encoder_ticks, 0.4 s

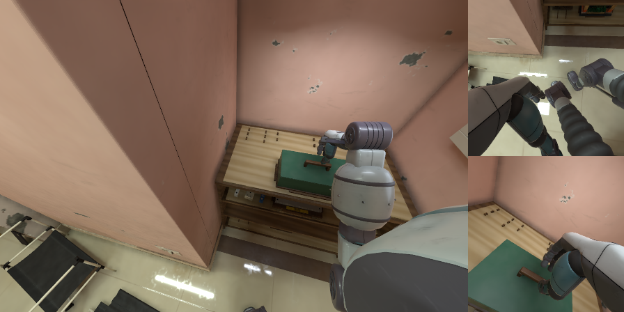R joints 18 16 37 131 11 -101 8, 470 -551 947, 1 -2 -100, 82 -58 2, 29, tips 21 33 153, 33 82 154, 9 83 154. L joints -24 15 -15 133 7 -101 24, 74 143 674, -78 -5 -63, -63 -3 78, 119, tips 21 14 152, 30 -130 154, 6 -130 154. Torso joints 509. Base. Camera 168 -29 1477, 62 -24 -75, -36 -93 0
2256,2225,2464,3534,2174,903,2137,29,21,33,153,33,82,154,9,83,154,1781,2220,1883,3560,2128,900,2324,119,21,14,152,30,-130,154,6,-130,154,509,0,0,2048

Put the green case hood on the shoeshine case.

2222,2224,2529,3621,2226,834,2127,50,21,23,153,33,94,154,9,93,154,1782,2220,1882,3559,2129,898,2324,119,21,13,152,30,-130,154,6,-130,154,509,0,0,2048
